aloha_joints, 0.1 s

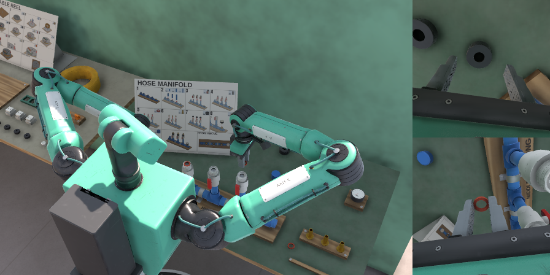R joints 124 44 -114 126 -71 77 -13, 445 -168 199, 1 0 -100, -100 3 -1, 22. L joints 106 55 -121 139 -98 72 -68, 373 227 51, 0 1 -100, 50 -87 -1, 72. Torso joints 546. Base. Camera -547 -645 1443, 59 37 -71, 49 -87 -5
[1.847, 0.966, -2.120, 2.427, -1.712, 1.253, -1.182, 0.65, 2.158, 0.759, -1.990, 2.197, -1.237, 1.343, -0.229, 0.20, 0.546, 0.000, 0.000, 0.000]

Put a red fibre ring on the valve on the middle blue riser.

[1.846, 0.966, -2.121, 2.426, -1.715, 1.252, -1.182, 0.65, 2.206, 0.718, -1.942, 2.271, -1.167, 1.333, -0.123, 0.00, 0.546, 0.000, 0.000, 0.000]
